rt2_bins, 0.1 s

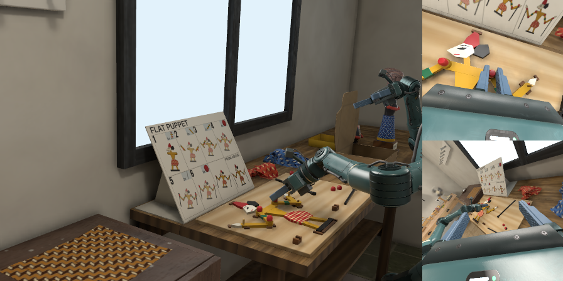R 348 -213 319, 68 67 -29, 55 -73 -40, 110. L 543 235 48, 72 -8 -69, -11 -99 0, 16. Base. Camera 194 1544 514, 39 -89 -22, -91 -41 4

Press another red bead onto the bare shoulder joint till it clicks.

0 128 128 128 128 128 128 0 128 128 125 128 128 128 255 128 128 128
